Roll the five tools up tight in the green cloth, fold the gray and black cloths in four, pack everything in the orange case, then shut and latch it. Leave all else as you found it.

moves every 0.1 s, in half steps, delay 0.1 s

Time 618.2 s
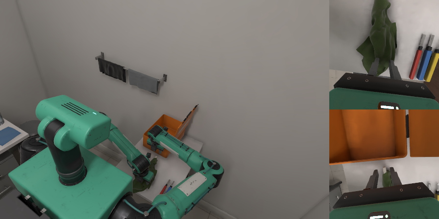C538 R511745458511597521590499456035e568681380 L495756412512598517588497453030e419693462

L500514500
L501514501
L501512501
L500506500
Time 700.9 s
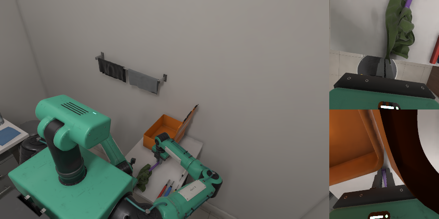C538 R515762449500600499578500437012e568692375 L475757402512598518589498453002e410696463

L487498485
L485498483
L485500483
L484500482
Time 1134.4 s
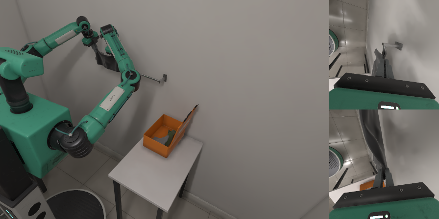C538 R431640566518593533543463582008e465626474 L385639591518593532544463582003e303632535

R476480452494492500500e508484489 L470480438494492500500e464474491
R485504458493488499500e517486485 L477504434493486499500e453470485
R494528463493482496500e525504488 L480528428491480497500e453490491
R498540465493478496500e528520491 L483540428491478497500e460512498
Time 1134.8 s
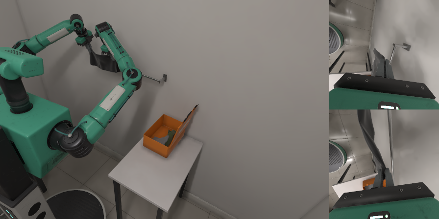C538 R426638557516594530537466586008e468622471 L379636578516594530537466586003e293628533

R498542468491478497500e527524492 L484542430491478497500e466520501
R498540468491480497500e524512490 L484542427490480496500e469522501
R496540466493480496500e522502485 L483542425491480495500
R499548475493478496500e521514490 L489550434493478496500
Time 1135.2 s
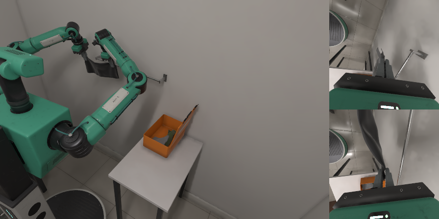C538 R426647550514595527521470593008e474625468 L375645563514595527522470593003e284630532

R504560484493478496500e520528497 L499560443493478496500
R508568491494478497500 L507568449493478496500
R510566493494478497500 L506568450493478496500
R507566490493478496500 L505566449493478496500
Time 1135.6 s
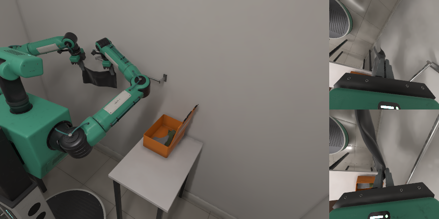C538 R426660546513596525505474597008e480629466 L374658550514596525505474596003e280636533

R505564489496478496500 L503564448494478497500
R505560491499480504500 L506562453497480503500
R507558496499480510500 L510558457499480510500
R508558497502480513500 L515558461500478514500
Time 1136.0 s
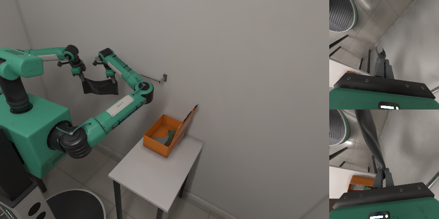C538 R427675545510597523488478597008e484638465 L375673540511597524488478597003e281641534

R508560497502480513500 L515558461500478514500
R507558496502478513500 L512558462502480513500e545498507
R504552496502480513500 L509552464503482511500e542476502
R501530496502488507500 L504530476502488507500e527482501
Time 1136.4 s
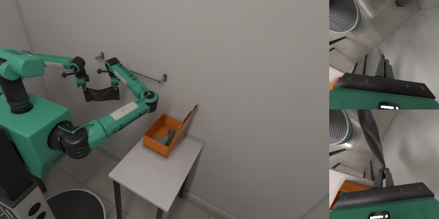C538 R429688545497597525475475594008e490649462 L379686532497597525475475594003e290642536

Le511494500
hold
R499498499
hold
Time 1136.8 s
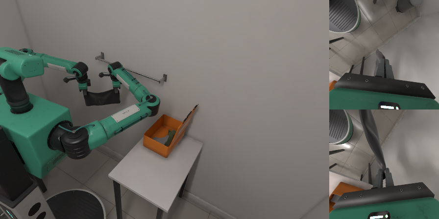C538 R429692544492597525471474592008e492653460 L379690529492597525471474592003e294639536

hold
hold
hold
hold
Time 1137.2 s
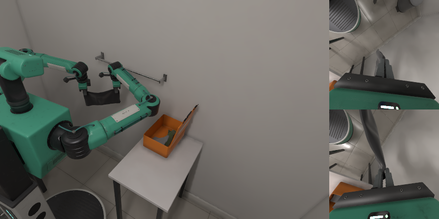C538 R429693545492597525471474592008e492653460 L380690529492597525471474592003e294639536

hold
R501498499
hold
hold
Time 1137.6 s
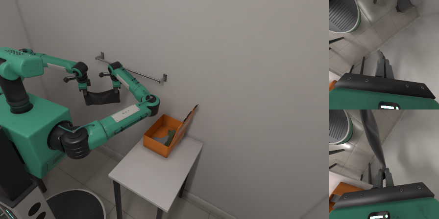C538 R429693545493597525471474592008e492653460 L379690529492597525471474592003e294639536

hold
B500500498
B500500490
B500500479
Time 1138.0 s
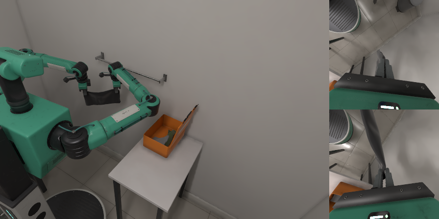C538 R430693545493597525471474592008e493653460 L380690529492597525471474592003e294639536

B500500468
B500500458
B500500449
B500500441
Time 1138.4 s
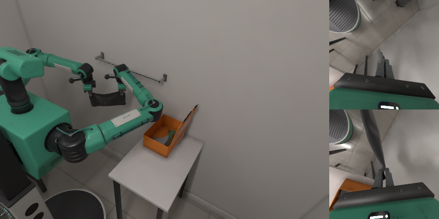C538 R443693537495597525480474594008e498653447 L392690526495597525480474595003e307640541

B500500434
B500500429
B500500425
B500500423
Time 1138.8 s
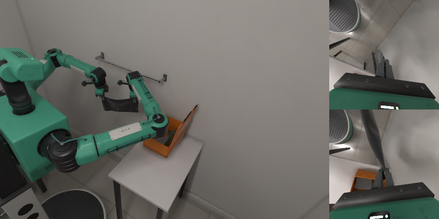C538 R469693517500597526499474597008e504653418 L416690517500597526499474597003e336639548

B500500423
B500500424
B500500427
B500500432
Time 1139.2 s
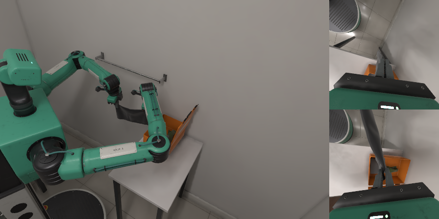C538 R494693487506597525521474594008e505653383 L442690499506597525522474594003e372639549

B500500438
B500500446
B500500455
R496498502 B500500464
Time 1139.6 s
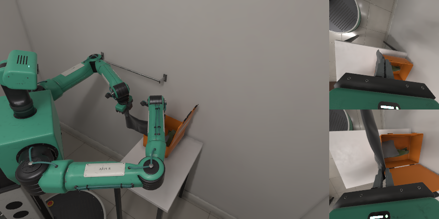C538 R508693459511597524539474588008e499653355 L460690481511597524539474588003e401639543

B500500475
B500500486
hold
hold
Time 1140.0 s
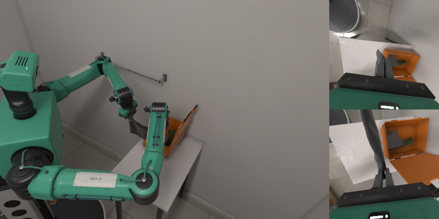C538 R512693447513597523546474585008e495653343 L467690472513597523546474585003e412639539

hold
hold
hold
hold
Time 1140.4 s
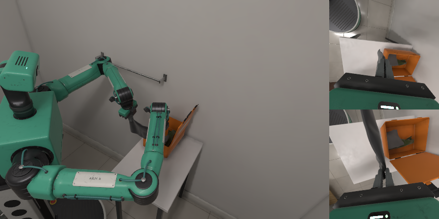C538 R512693447513597523546474585008e495653343 L466690472513597523547474585003e412639539

hold
hold
hold
hold
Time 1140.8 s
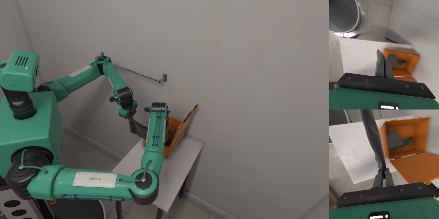C538 R512693447513597523546474585008e495653343 L466690472513597523547474585003e412639539

hold
hold
hold
hold
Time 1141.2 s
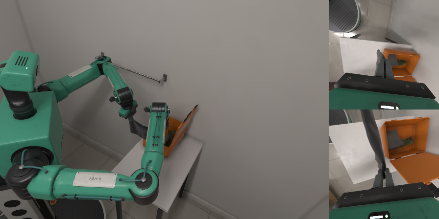C538 R512693447513597523546474585008e495653343 L466690472513597523546474585003e412639539

R496530504 L494530503
R493562510 L493564507
R493576513 L495576511
R495574511 L492574511500498500500
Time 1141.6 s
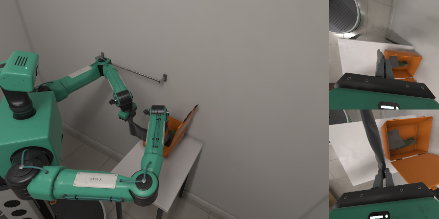C538 R512699448513597523546474585008e495657344 L466697473513597523547474585003e412643540

R493574510 L492572509
R493572510500498500500e499534516 L492572509
R495572511e497536511 L492574509
R495572511e496540510 L492572509
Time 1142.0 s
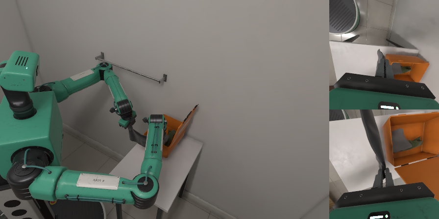C538 R511716450512597522546475585008e495665346 L465714475512597523546474585003e411653542

R494566506e496536507 L494566503
R496558499e496532502 L496560499
R497556494e496532502 L496556496
R496554493503500500500e496528496 L496552493
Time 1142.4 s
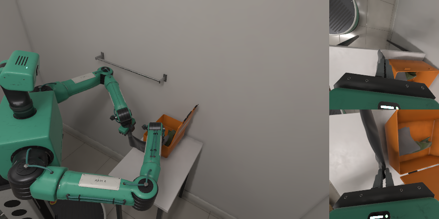C538 R510732452512597522545475585008e494672347 L464730477512597523546474585003e411661542

R490542485506500497500 L490542482503500497500
R485530472508500494500 L482530472508500494500
R481526465510500496500 L479526467511500494500
R481524465510500496500 L482524466511500494500
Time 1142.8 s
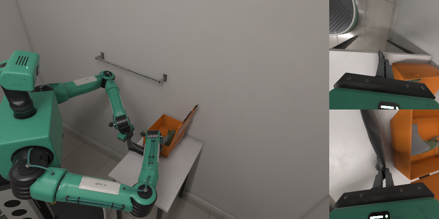C538 R508742449514596526545471584008e493678342 L462740473514596526545471584003e414666539

R482524469511500494500 L482522469511500494500
R484520471511500494500 L482520469511500494500e533514465
R484518471511500494500 L482518472510500496500e532512464
R484518471511500494500 L484518471510500496500e530512465
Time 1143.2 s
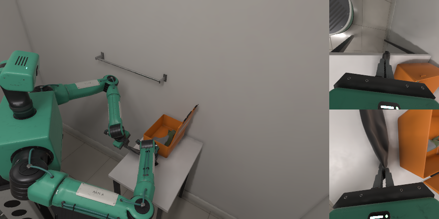C538 R505747442518593533544462582008e491682332 L458745466518592534543462582003e421670532

R482518472510500496500 L482518472511500494500e529518464
R482516472510500496500 L482516472511500494500
R484516473511500494500 L484516473511500494500
R487514476511500494500 L487514476510500493500
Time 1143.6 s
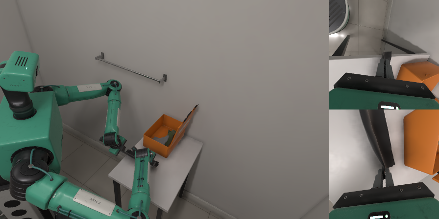C538 R501751435522589541542454578008e488686322 L455749460521589541542454578003e428674524

R487514476511500494500 L485514478511500494500
R485514478511500494500 L485514478511500494500e529502456
R485514478511500494500 L485512478511500494500e534484450
R485512478508500494500 L485512478511500494500e530492451
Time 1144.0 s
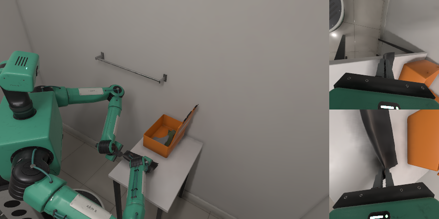C538 R498755430526584548540445574008e484690313 L452753455525584548539445574003e434677515

R488512480508500494500 L487510479510500496500e523502456
R488510483510500496500 L488508483507500496500e519498463
R490508485508500497500 L488508486507500496500e519492463
R490506485507500496500 L488508486507500496500e518494461
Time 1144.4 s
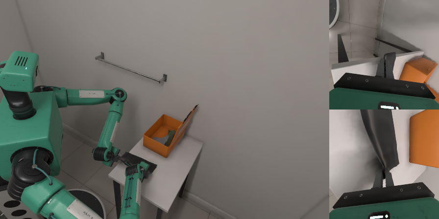C538 R496758425529579554537439569008e480693306 L450755450529579554537439570003e439676505

R490508485508500494500 L490508485507500496500e517494459
R490508485507500496500 L491506486507500496500e515498459
L494504492506500497500e509498476
R496498499501500499500 L496500499
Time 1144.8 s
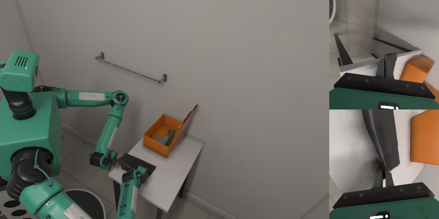C538 R494760422531575559535434566008e476695300 L448758446531575559535434566003e443675495

hold
hold
hold
hold
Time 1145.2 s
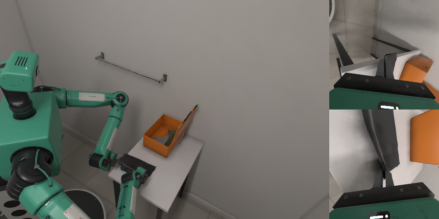C538 R494760422532574559535433565008e476695300 L448758446531574559535433566003e444674494

hold
L497500503
hold
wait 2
R499496501500500500496 L499498501500500500505
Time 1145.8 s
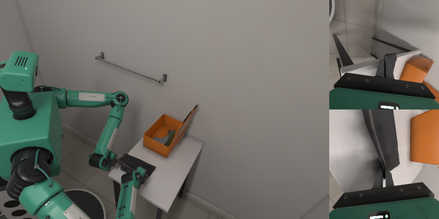C538 R494760422532574559535433565008e476695300 L448758446531574559535433566003e443674494

R500496503500500500506 L500496503500500500509
R499496504 L499494504
R499494504500500500510 L499494504500502500506
hold
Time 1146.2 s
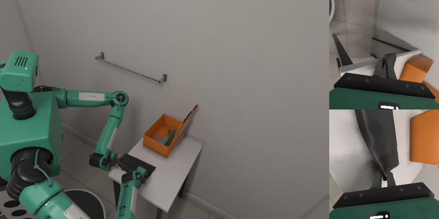C538 R494760422531574559535433565014e476695300 L448757447531574559535433566012e443674495

R497494500 L499496501
R493490490 L493490490
R487484479 L485482481e509484479
R482482472 L482480475e516464463
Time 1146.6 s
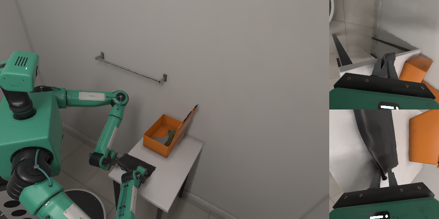C538 R494758421531574559535433565021e476695299 L448756446532574559535433565018e444673495

R482482472500500500503 L484480473500500500503e516462457
R482484475 L484482476e511478466
R485484475 L485482481499500501500e505488480
R491482480497500500500 L490482490496508507500
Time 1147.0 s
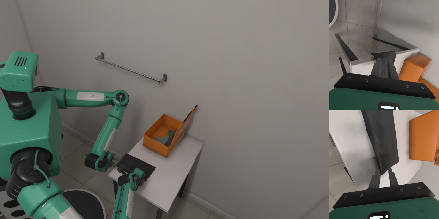C538 R490755415531574559535433565024e473692293 L445752440532574559536433565021e447667486

R497482483496500502500 L494482503493516513503
R500482486494500503500 L496484510492522517500
R503482486494500503504 L496484510492522517500
R503482486496500502500 L497482509492522517500
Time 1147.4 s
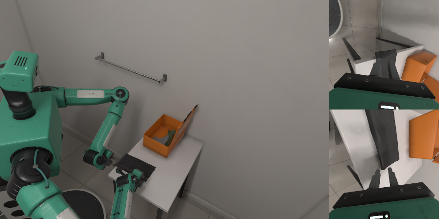C538 R490751411530576557536435567024e472688289 L443749440531579552548439563024e446662490

R503484486496500502503 L497482509492522517504
R503484486494500503500 L497482509492520517500
R503482486494500503500 L496484510491520519500
R501482484494500503500 L496484510490522516500
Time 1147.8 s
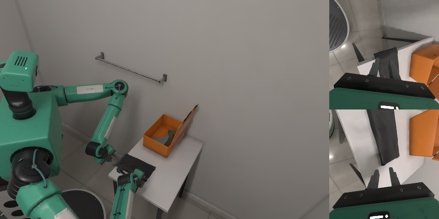C538 R491748407529579554537438569030e472684287 L443745441528586542566451557028e443656499

R503482486496500502500 L496484510492522514504
R508482483496500502500 L496490513492526509500
R515482478496500502500 L498498517492528503500
R515482478496500502500 L495502520493530499500
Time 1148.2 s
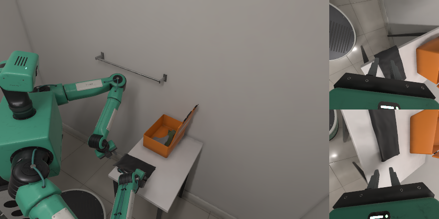C538 R492744404528581552539441571030e471680285 L443742444526591532580462547032e439651509

R515482478496500502500 L496500518491532497503
R515480478496500502500 L496500518491530497500
R515480478494500503500 L496500518491530497500
R517482480 L496502518491532497500e464486546
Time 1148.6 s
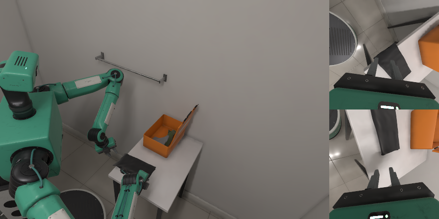C538 R496740399526583549539444573030e469676282 L443743448533593519588463529035e433649518

R517482480496500502500 L496502518491530497504e464480543
R515480478496500502500 L496500518493530499500e461484543
R515480478496500502500 L496500518493530499500e456492549
R515482478496500502500e497480494 L496500518491530497500e446506559
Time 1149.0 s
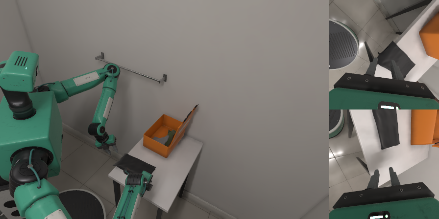C538 R500737394525585547540447575030e468672279 L442743452537593506592462509039e425645528

R517482480496500502500 L496502518490530496503e438522562
R517482480496500502500 L496508516491526489500e436548561
R514486480494500503500 L496512510494522480500e440566554
R515486481494500503500 L496514507494520475500e437570551
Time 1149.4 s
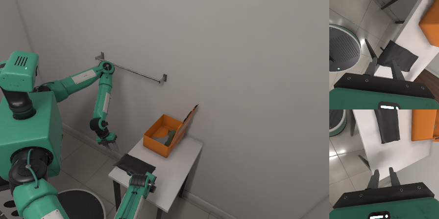C538 R504733389524587544541450576030e466668277 L442744455541591492590458491042e412650541

R515486481 L496514507494520475504e429572545
R511488486497500500500 L494512506495516482500e437558537
R508490489497500500500 L494508503495512485500e444550527
R507494490497500503500 L496506496494512486500e420582529
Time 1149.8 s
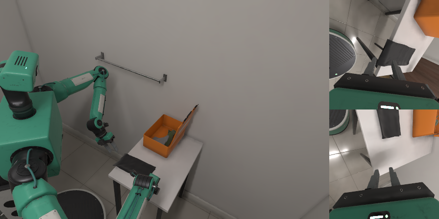C538 R508730385522588542542453578030e465667276 L442747457554582482580444481046e398665551

R507492490 L497504500495510487500e390612528
R505492491497500500500 L497504503495508487500e383618515
R505492491 L497504506497508489503e387606502
R507492493499500501500 L499506504497508489500e395592491
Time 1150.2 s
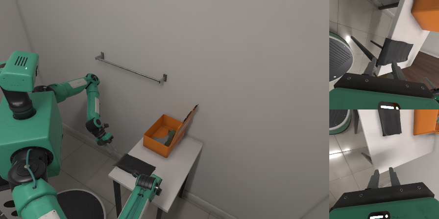C538 R510729383521589540542455579030e465666275 L441749457559576475573436476046e377686556

R507492493499500501500 L499506504497508489500e405576484
R505492491 L497506506497508486500e408564481
R508490489497500500500 L497508509495512482500e403556477
R511488486496500502500 L496512507494514480500e406546477
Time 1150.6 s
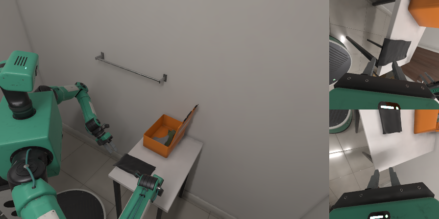C538 R512728381521590539542456579030e464665275 L441750459563571470566430472049e356703553

R508492489 L500512503492508479500e414552465
L507512498491502480500e420564451
R501498499 L508516494490500482500e425564442
R501496499 L508516497490498479500e435554443
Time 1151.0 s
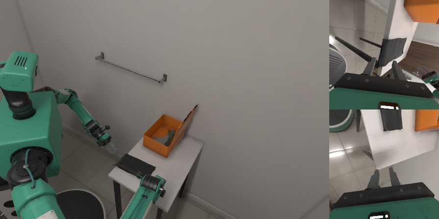C538 R514726379520591537543458580030e464665274 L442753460570560462553420472049e336715545

L510516498490498479500e445544447
R500498500 L510518496490498479500e457538453
R501498499 L510518496490498479500e465532458
R500498497 L508516497488500480500e472528462
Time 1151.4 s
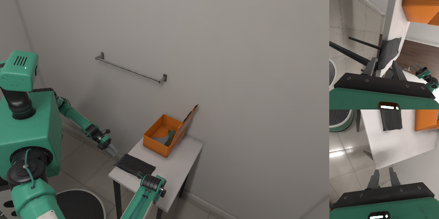C538 R514726378520591537543458580030e464664274 L444758459579545458540411479049e324725534

L506510497493500485500e481518474
L500504497
R500498500 L497500500499500499500
hold
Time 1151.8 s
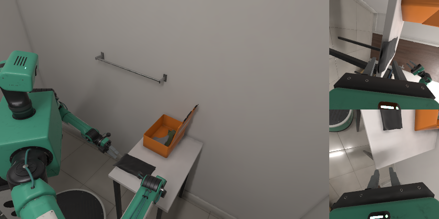C538 R514726378520591537543458580030e464664274 L445760458583535456530406483049e320729528

L500498500500500500503
L504502496
L510508490
R497498500 L514514486e511526477
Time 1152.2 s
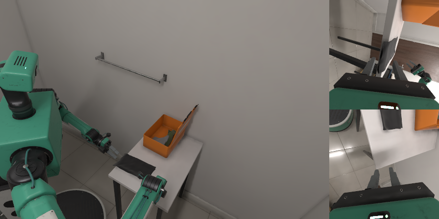C538 R515726378520591537543458580030e464664274 L446761458583534456530406484052e320729528

L515514484
L515510487
L514506491e509518481
L513504493e507518479
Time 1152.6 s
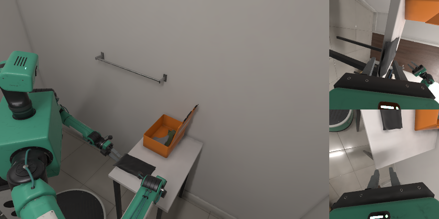C538 R515726378520591537543458580030e464664274 L450764455583534456530406484052e323734524

L513502493e510516484
L514502491e512514487
L513502493500498500495
L510498496
